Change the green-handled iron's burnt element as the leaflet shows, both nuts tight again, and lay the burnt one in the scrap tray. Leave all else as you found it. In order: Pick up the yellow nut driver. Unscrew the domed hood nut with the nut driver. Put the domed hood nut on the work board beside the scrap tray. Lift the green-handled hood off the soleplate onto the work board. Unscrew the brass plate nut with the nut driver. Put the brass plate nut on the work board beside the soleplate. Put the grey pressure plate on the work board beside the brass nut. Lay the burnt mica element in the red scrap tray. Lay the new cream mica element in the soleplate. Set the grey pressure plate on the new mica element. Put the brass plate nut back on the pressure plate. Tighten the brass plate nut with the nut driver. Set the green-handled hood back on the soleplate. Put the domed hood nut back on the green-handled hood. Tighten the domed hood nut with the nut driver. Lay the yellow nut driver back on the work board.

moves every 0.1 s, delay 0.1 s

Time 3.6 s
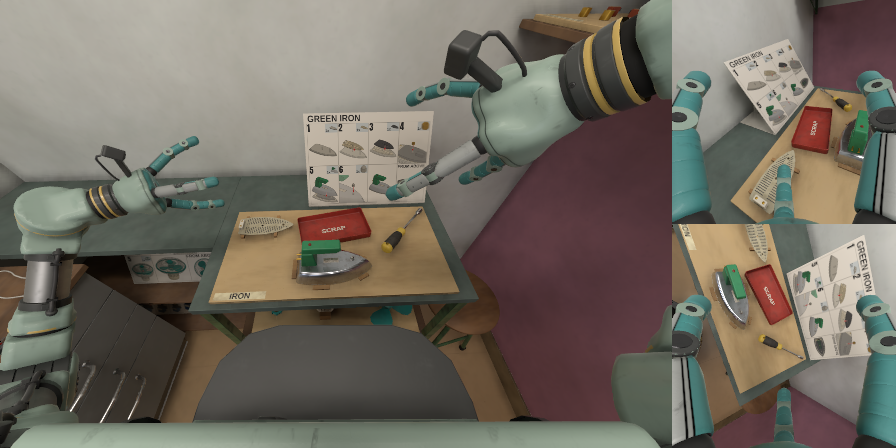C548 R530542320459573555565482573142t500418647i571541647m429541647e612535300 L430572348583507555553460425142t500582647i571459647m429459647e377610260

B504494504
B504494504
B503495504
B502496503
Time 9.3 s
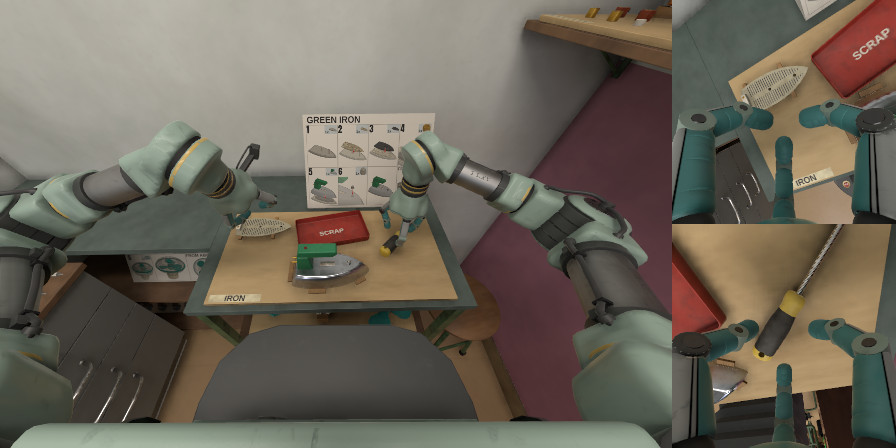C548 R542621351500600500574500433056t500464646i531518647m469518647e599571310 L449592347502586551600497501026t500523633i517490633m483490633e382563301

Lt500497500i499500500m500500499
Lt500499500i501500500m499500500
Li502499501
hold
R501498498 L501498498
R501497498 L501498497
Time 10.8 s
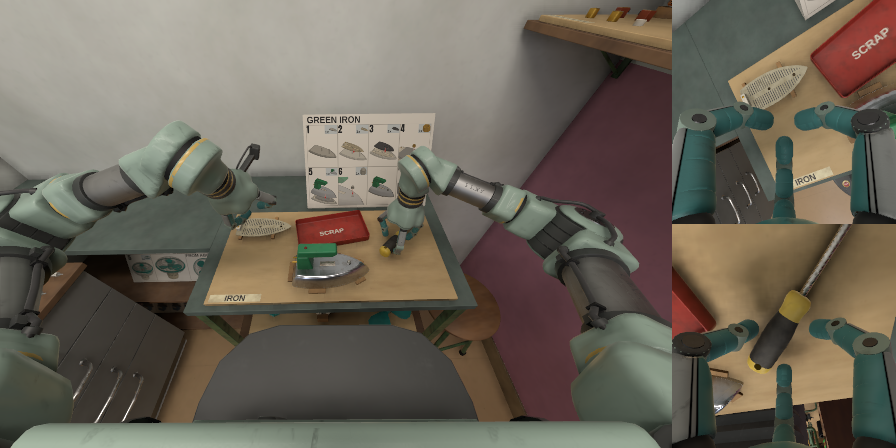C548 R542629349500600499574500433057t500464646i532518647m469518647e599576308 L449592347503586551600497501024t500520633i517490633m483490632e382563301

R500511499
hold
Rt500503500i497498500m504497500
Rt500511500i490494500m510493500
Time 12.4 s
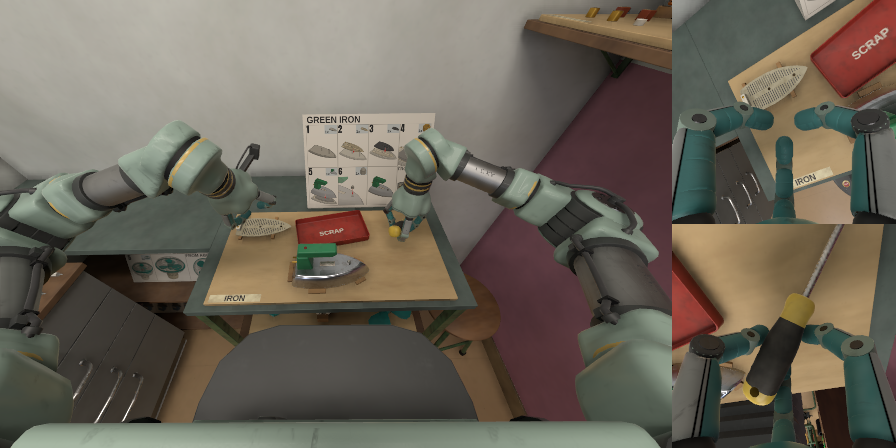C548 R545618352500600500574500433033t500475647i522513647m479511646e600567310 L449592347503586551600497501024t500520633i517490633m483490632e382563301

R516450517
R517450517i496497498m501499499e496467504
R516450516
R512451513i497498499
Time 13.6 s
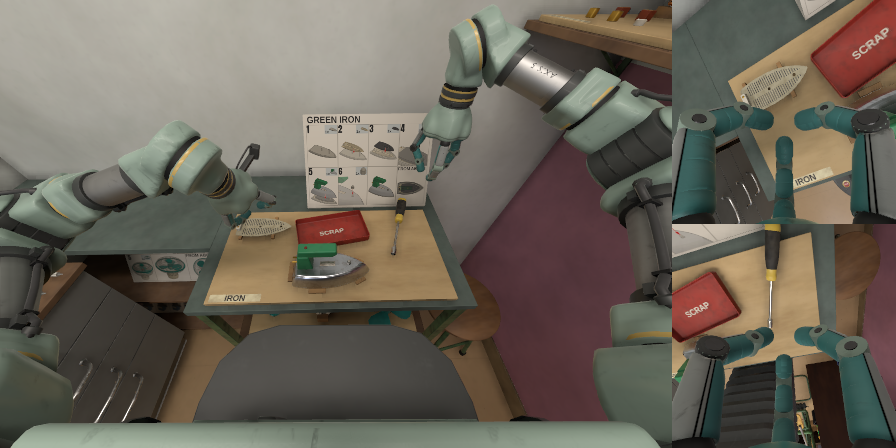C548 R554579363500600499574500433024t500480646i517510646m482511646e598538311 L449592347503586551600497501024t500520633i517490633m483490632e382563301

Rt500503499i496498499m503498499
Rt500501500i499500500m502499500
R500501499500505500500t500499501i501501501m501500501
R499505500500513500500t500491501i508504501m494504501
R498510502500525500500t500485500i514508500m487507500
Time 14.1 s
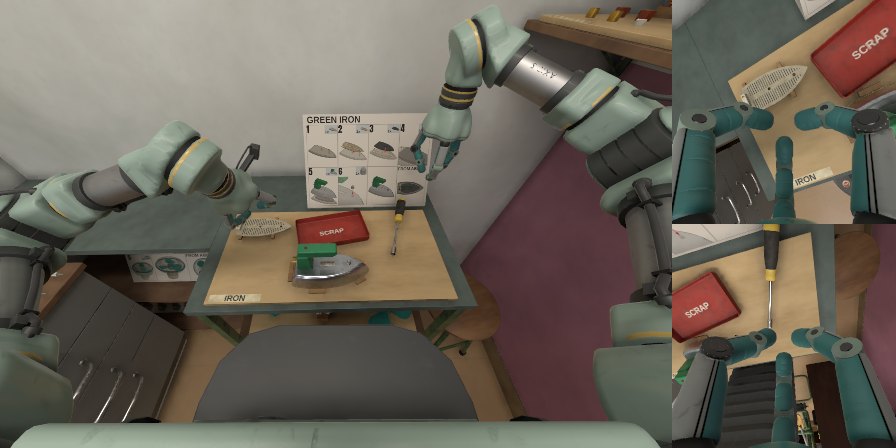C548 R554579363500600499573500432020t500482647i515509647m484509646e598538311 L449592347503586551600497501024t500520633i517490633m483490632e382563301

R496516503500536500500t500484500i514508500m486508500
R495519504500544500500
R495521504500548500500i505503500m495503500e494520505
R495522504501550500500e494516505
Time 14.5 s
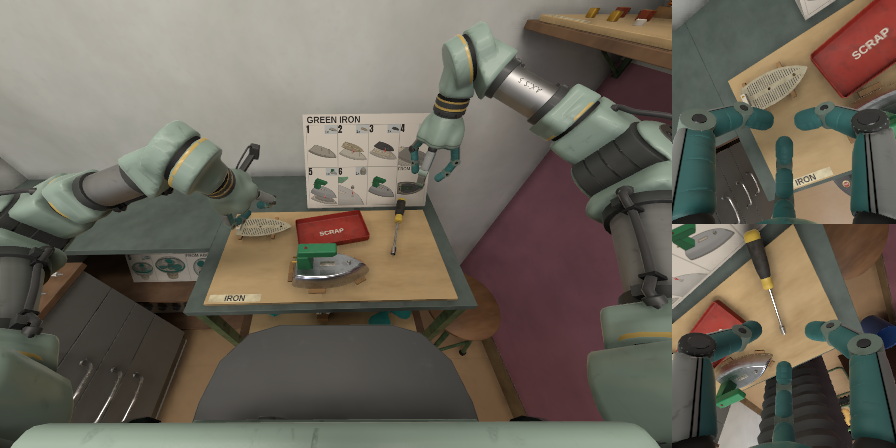C548 R553584365500600499540500408052t500465647i529517647m471517647e597544313 L449592347503586551600497501024t500520633i517490633m483490632e382563301

R495522505501550500500
R495522505500550500500e492517505
R496522506500550500500e491518505
R496521507500550500500e491513505
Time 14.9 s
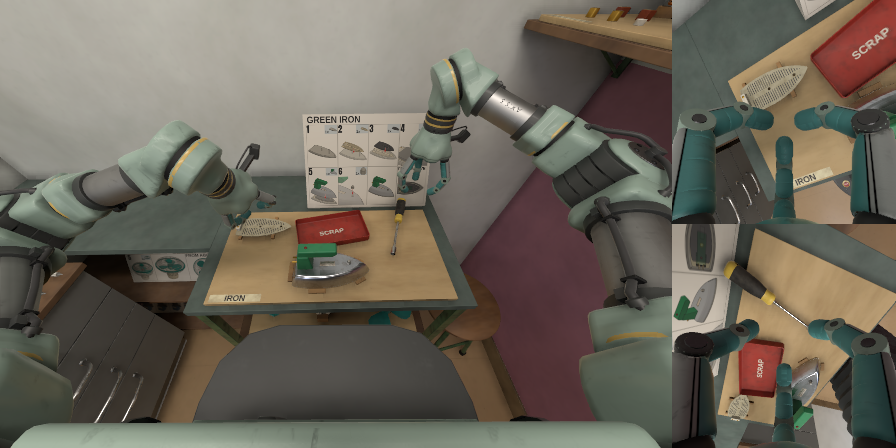C548 R551593367499600500478500402055t500464647i531518647m469518647e596550314 L449592347503586551600497501024t500520633i517490633m483490632e382563301

R496522508500550500500
R496521509500550500500e488513506
R497521510500550500500e487514506
R497521510500549499500e485514506
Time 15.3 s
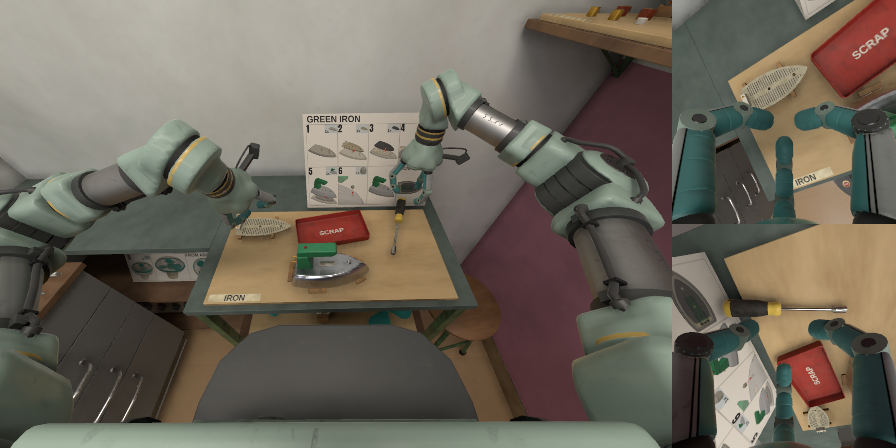C548 R550601370499600500424499435055t500464647i531518647m469518647e593555315 L449592347503586551600497501024t500520633i517490633m483490632e382562301

R497522511500549500500e485514506
R497523510500547500500e486512505
R498524510501542500500e487515504
R499526509501533500500e486516505
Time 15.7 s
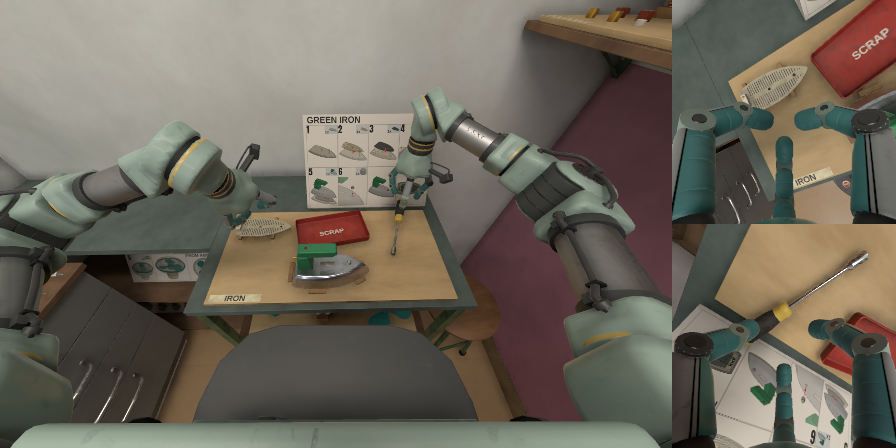C548 R549610375500600500400500492055t500464647i531518647m469518647e589560317 L449592347503586551600497501024t500520633i517490633m483490632e383563301

R500532508500524500500e487519502
R501535506500515500500e488517502
R501533504
R501528502
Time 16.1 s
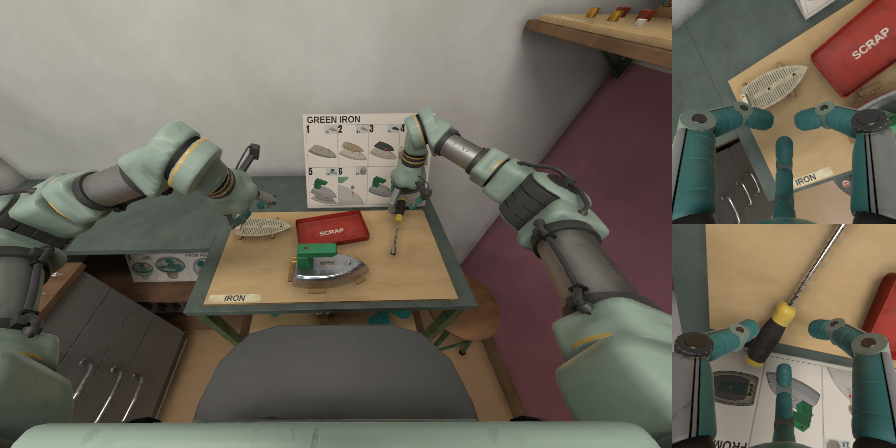C548 R548622378500600499404500527055t500464647i531518647m469518647e585566318 L449592347503586551600497501024t500520633i517490633m483490632e383563301

R501523500
R500516499t500510500i492495500m507496500
R500508499t500513500i489494500m510494500
Rt500506499i493496500m507496500
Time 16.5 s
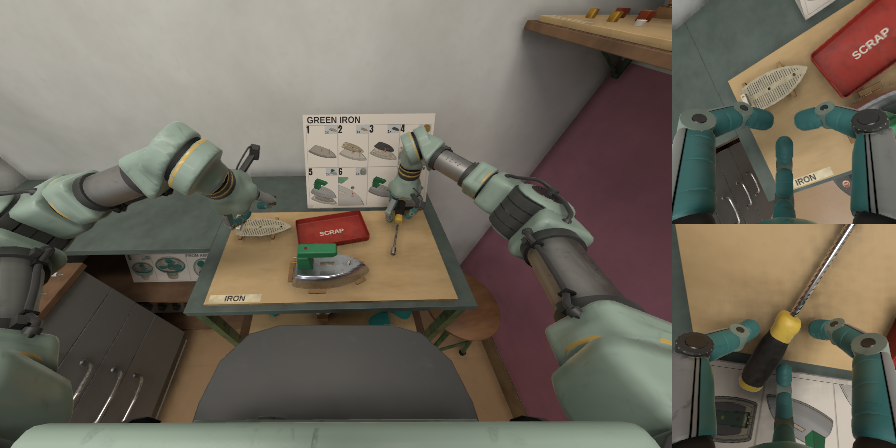C548 R549632379500600500404500528052t500466647i530517647m470517647e583572317 L449593347503586551600497501024t500520633i517490633m483490632e382563301

Rt500505498i494497498m506497498
Rt500506497i493496496m507495496
Rt500509497i491494496m510494496
R499498494
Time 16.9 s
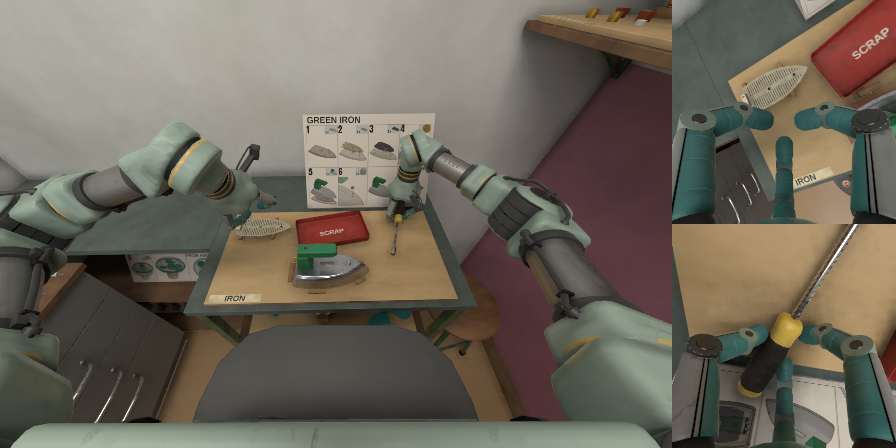C548 R548633379500600500404500528034t500474646i520512645m478514646e583572317 L449593347503586551600497501024t500520633i517490633m483490632e382563301

R497497485t500509497i494496497m507494497
R495498477t500509497i495496498m506494498
R493498472
R493498473
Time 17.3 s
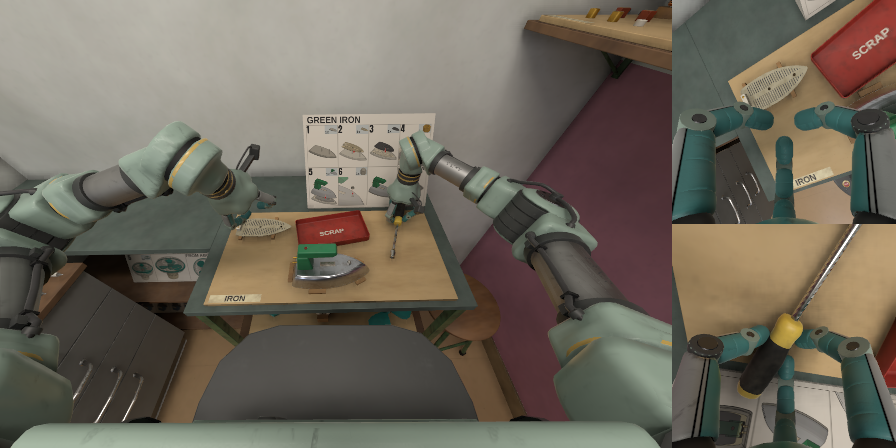C548 R547632375500600500404500528027t500475646i516511644m483513644e586573316 L449593347503586551600497501024t500520633i517490633m483490632e383563301

R493498476
R495498483t500507498i498496499m503495498
R498498490t500500499i505501501m496499500
Rt500492500i513505502m488503501
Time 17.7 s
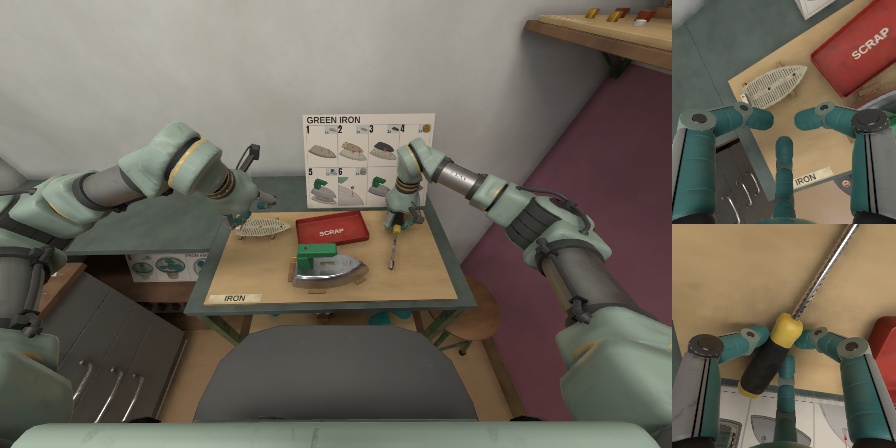C548 R545632367500600500404500528027t500475646i515511644m484513645e591575313 L449593347503586551600497501024t500520633i517490633m483490632e382563301

Rt500490500i515507502m486505501
Rt500490501i513506502m487505502
Rt500495501i507503501m494503501
Rt500499500i503501500
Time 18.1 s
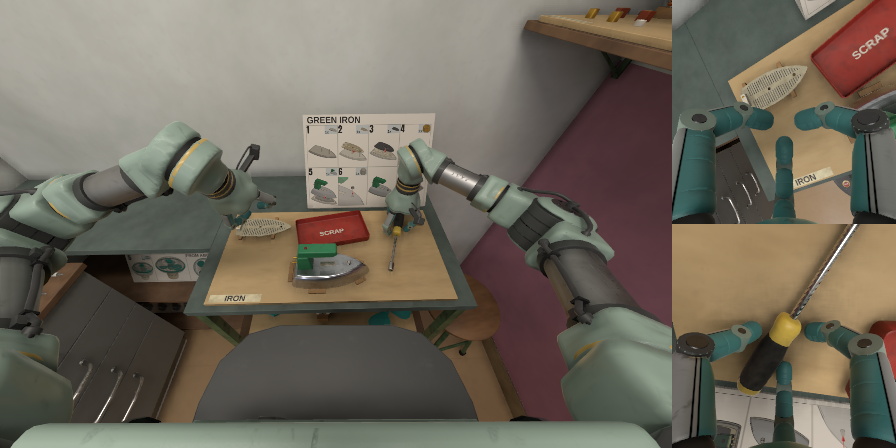C548 R545632366500600500404500528051t500465646i529517646m471517646e592575313 L449593347503586551600497501024t500520633i517490633m483490632e382563301

hold
R500492499500501500500
R500481500
R503472505500507500500i499500500m501500500
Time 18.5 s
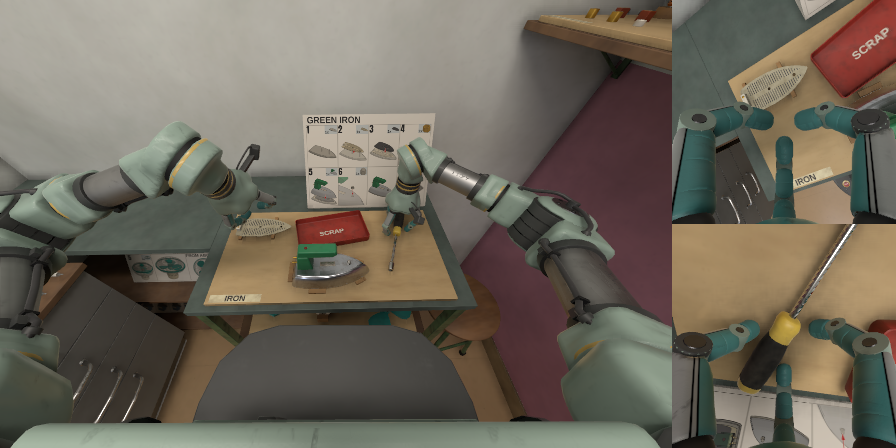C548 R545631366500600500404500529055t500464646i531518646m469518647e592574313 L449593347503586551600497501024t500520633i517490633m483490632e382563301

R507470515500517500500
R511475523500527500500
R513481528500532500500e483484511
R513486526500530499500e483486509
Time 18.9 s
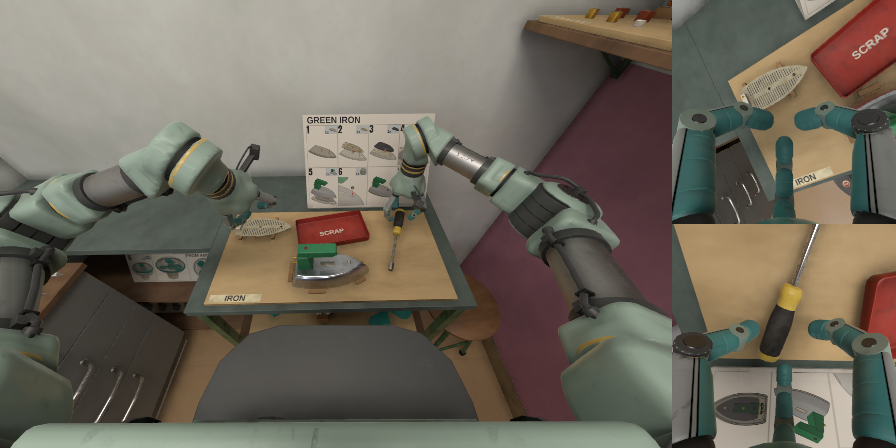C548 R547621372500600500414500550055t500464646i531518646m469518647e590569315 L449593347503586551600497501024t500520633i517490633m483490632e382563301

R510489520501523499500
R506493512501515500500
hold
hold
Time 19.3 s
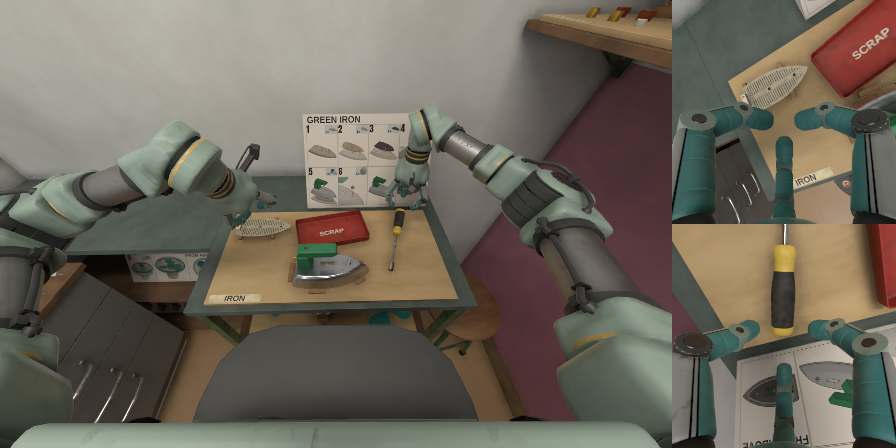C548 R551618379500600500431500572055t500464646i531518646m470518647e586564318 L449592347503586551600497501024t500520633i517490633m483490632e383563301

hold
R501508498
R501518499500501499500
R502527499
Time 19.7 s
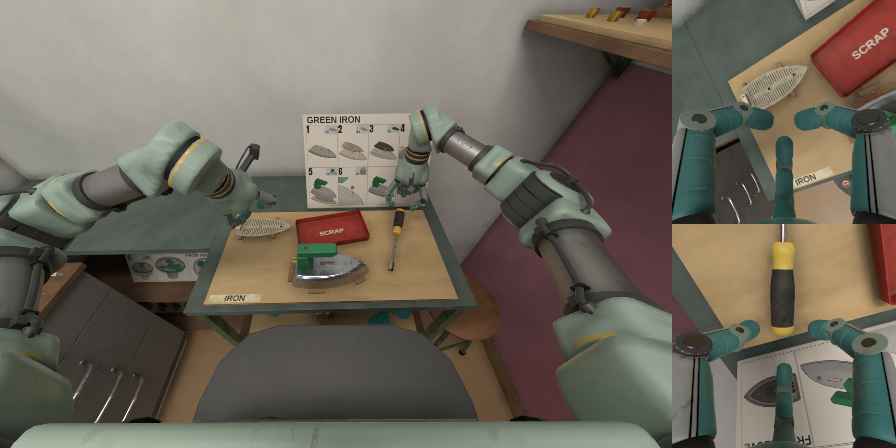C548 R551620380500600500431500573055t500464646i531518646m470518647e586565318 L449592347503586551600497501024t500520633i517490633m483490632e383563301

R501530499
R501526498
R500520498
R500511498
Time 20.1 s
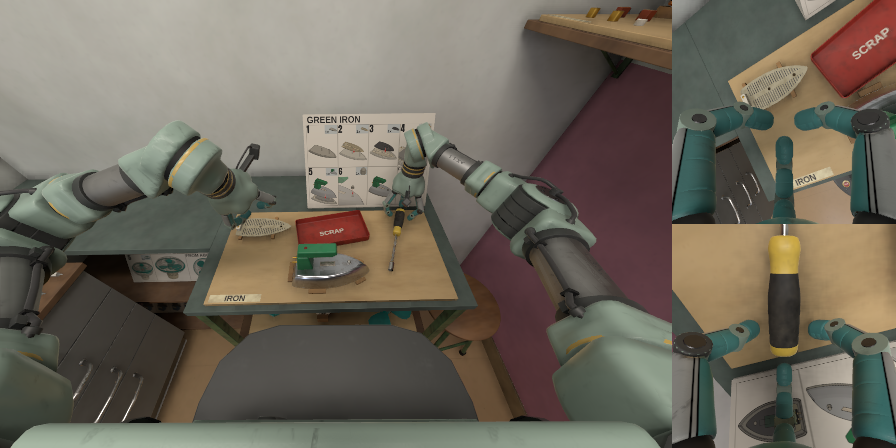C548 R551630380501600500432501573055t500464646i531518646m470518647e584571317 L449592347503586551600497501024t500520633i517490633m483490632e382563301

hold
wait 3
R500499499
R500500499
R500501499
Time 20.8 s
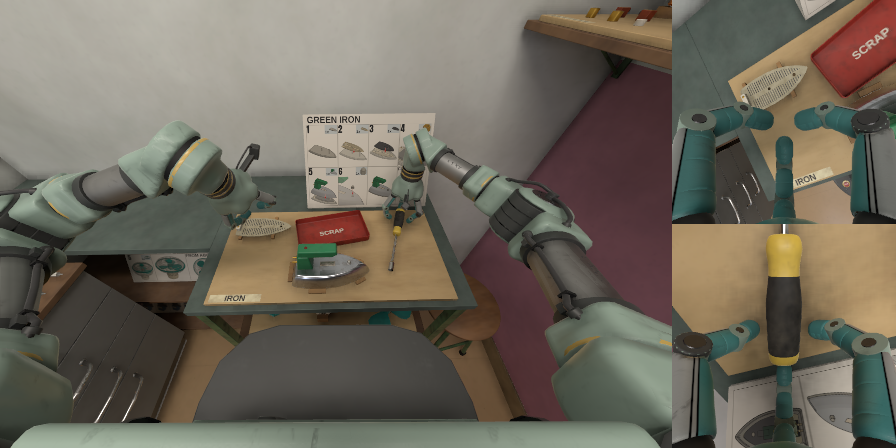C548 R551632380501600500432500573055t500464646i531518646m470518647e584573317 L449592347503586551600497501024t500520633i517490633m483490632e383563301

R500501498
R500501498
R501501498
R501502499
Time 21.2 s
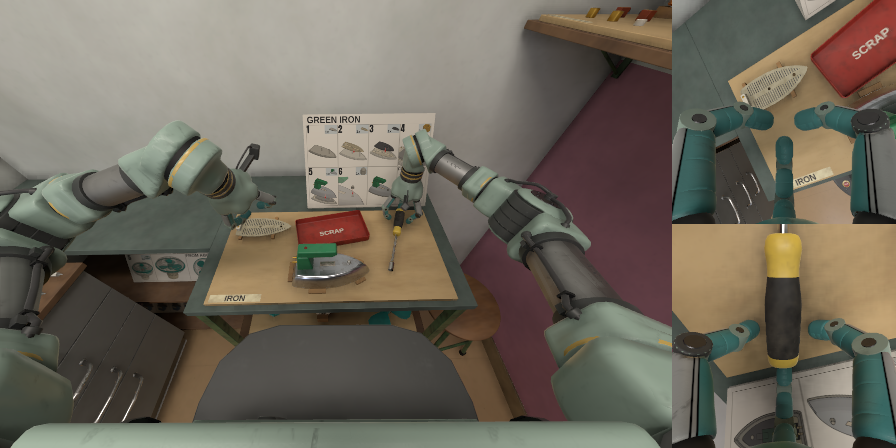C548 R551633380501600500432500573054t500464646i531518646m470518647e584573317 L449592347503586551600497501024t500520633i517490633m483490632e383563301

R501503499
R500499499m500499500
hold
hold
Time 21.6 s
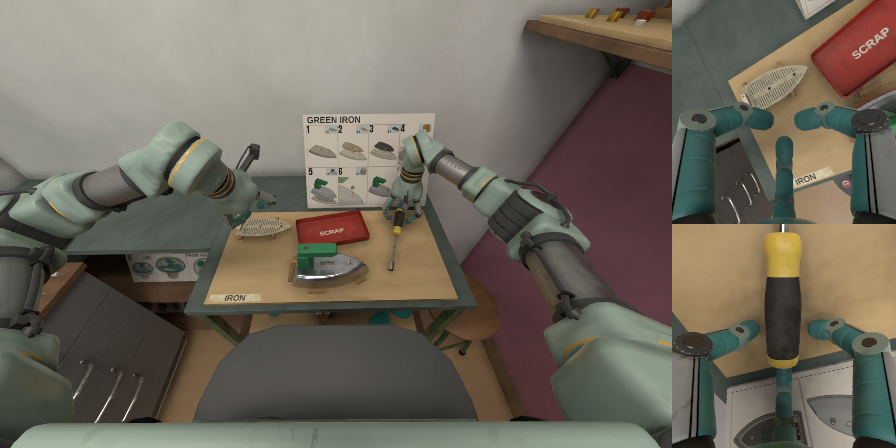C548 R551633380500600500432500573054t500464646i531517646m470518647e584574317 L449592347503586551600497501024t500520633i517490633m483490632e383563302

R501499498
hold
Ri499500501
R501498498
R500495498500500501500
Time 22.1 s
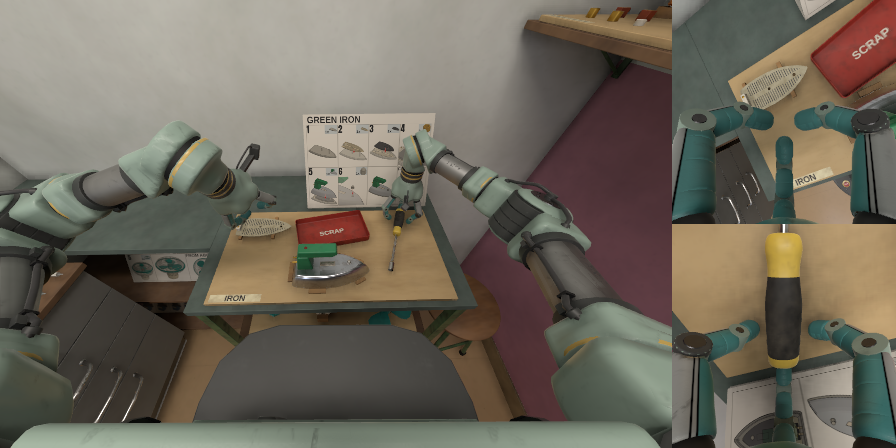C548 R551633380501600500432500573054t500464646i530518646m470517647e584573317 L449592347503586551600497501024t500520633i517490633m483490632e383563301

R500494498t500506500i494496500m506497500
R500494499t500512500m509495500
Ri495496499m504498500
Rt500505500i495497500m505497500
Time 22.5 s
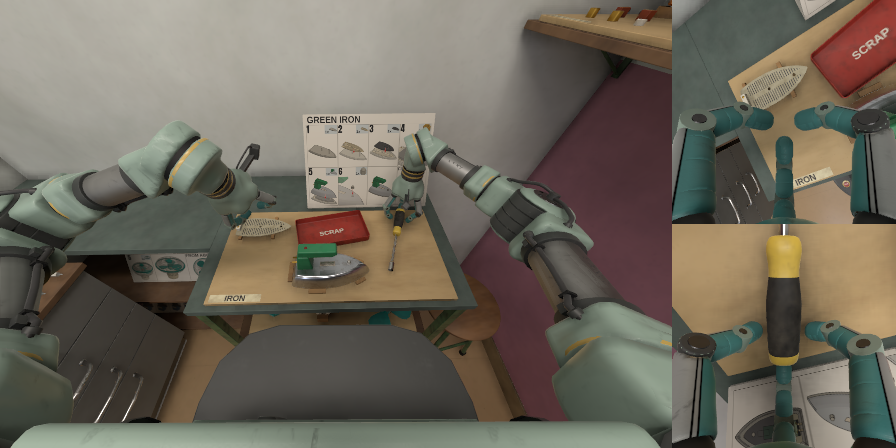C548 R551632379500600500432500573044t500470647i526515647m474515647e584573317 L449592347503586551600497501024t500520633i517490633m483490632e382563301

Rt500501499i496497499m504498499
Rt500501499i495498499m505497499
R500495498t500503499i496498498
R500486498i497498499
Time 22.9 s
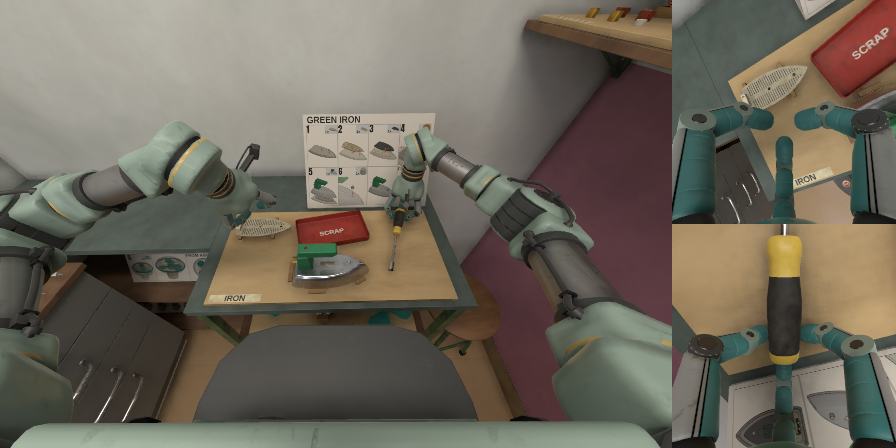C548 R551632380500600500432500573033t500475646i522513647m479512646e584573317 L449592347503586551600497501024t500520633i517490633m483490632e382563301

R500475497
R500466497
R500461497
R500459497
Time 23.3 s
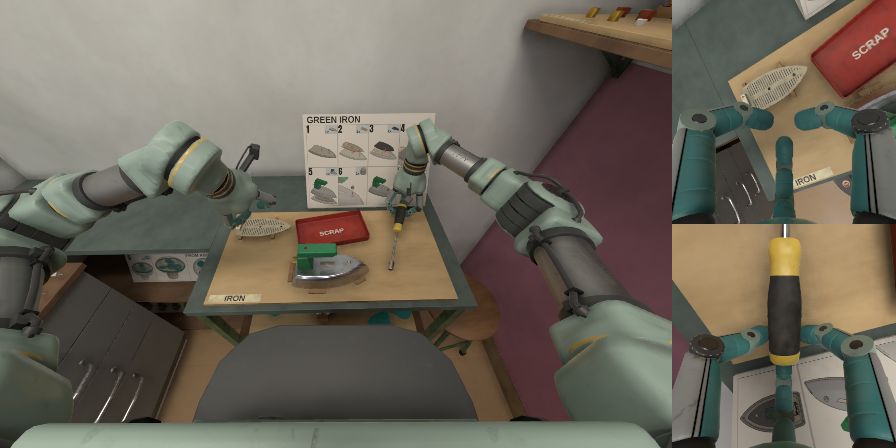C548 R551625379500600500432500573032t500476646i521513646m480511646e586569317 L449592347503586551600497501024t500520633i517490633m483490632e382563301

R500459496
R500460496
R500460497
R500460497
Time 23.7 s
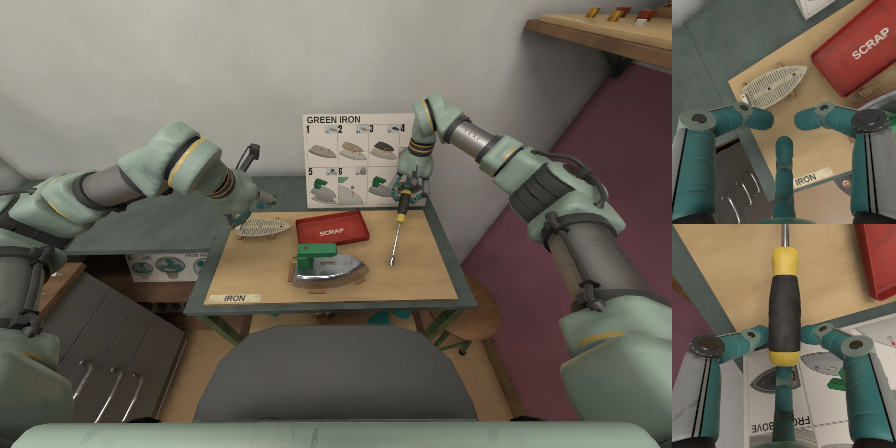C548 R551610378500600500432500573031t500476646i521513646m481511646e587559318 L449592347503586551600497501024t500520633i517490633m483490632e382563301

R500463497
R500469497
R499478497i498496499m501499500
R499487498
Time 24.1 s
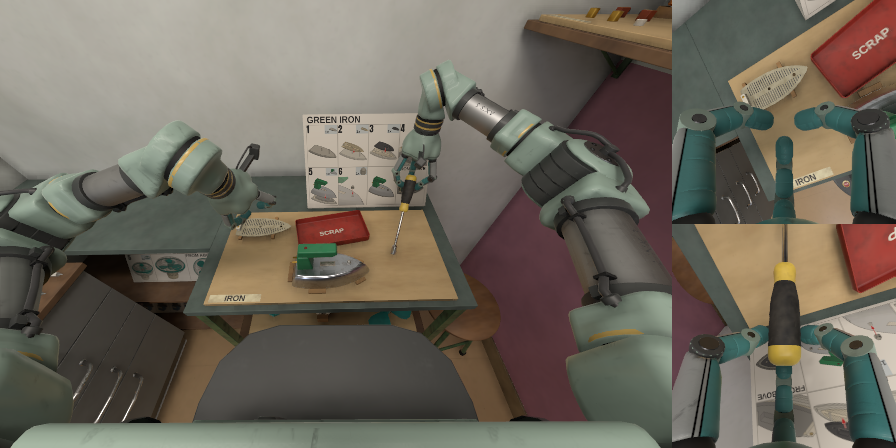C548 R551597378500600500432500573031t500476646i521513646m481511646e587551318 L449592347503586551600497501024t500520633i517490633m483490632e383563301

R500495498
hold
hold
hold
R497493489
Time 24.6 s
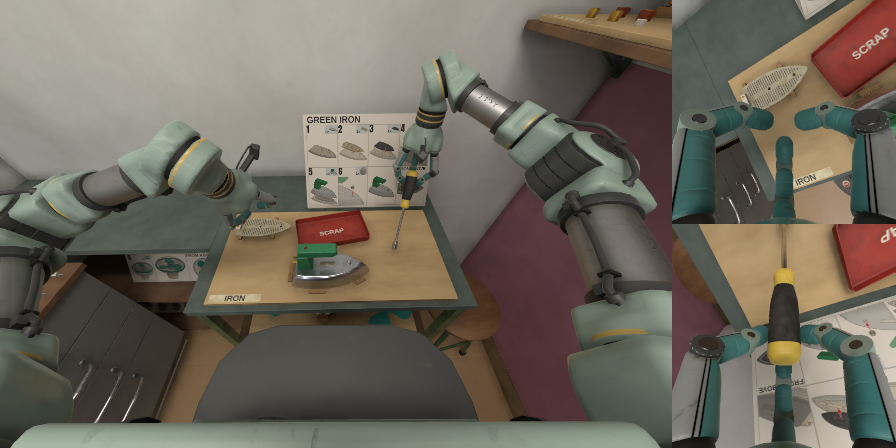C548 R551594378500600500432500573030t500476646i521512646m482510646e587549318 L449592347503586551600497501024t500520633i517490633m483490632e382563301

R494486480
R491481471
R490481467
R489484466
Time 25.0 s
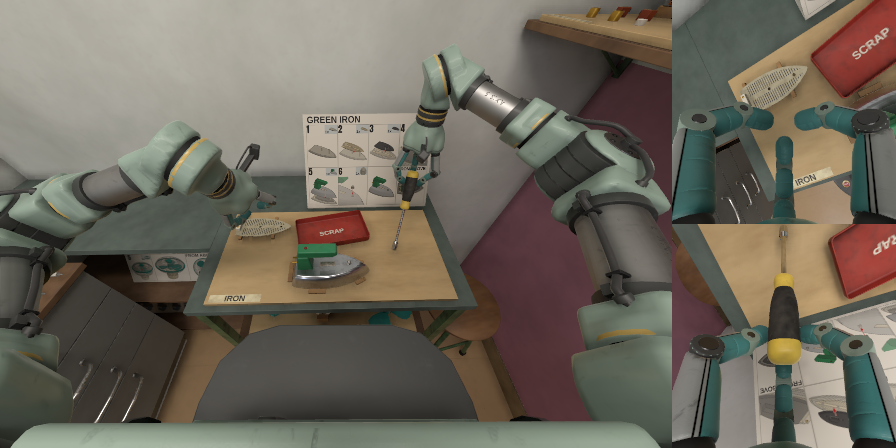C548 R549591372500600500432500573030t500476646i521512646m482510646e590547316 L449592347503586551600497501024t500520633i517490633m483490632e382563301

R490486468
R491488470
R492490472
R493491474
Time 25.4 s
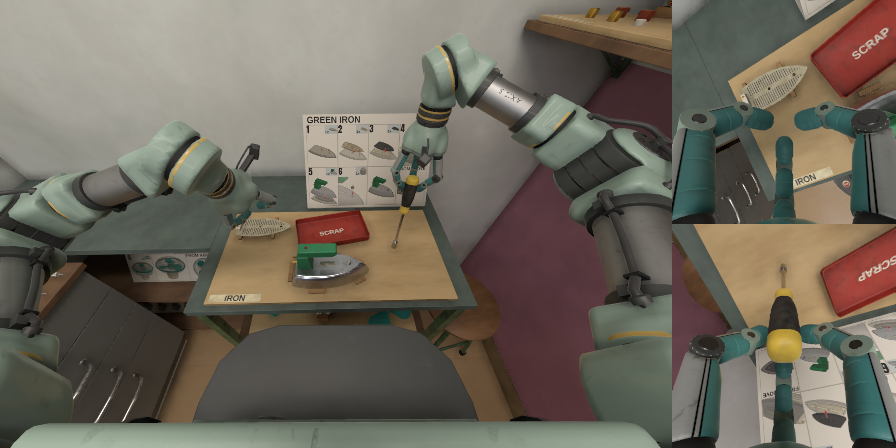C548 R545586361500600501432499573030t500476646i522512646m482510646e595546314 L449592347503586551600497501024t500520633i517490633m483490632e382563301

R494492477
R497494485
hold
hold
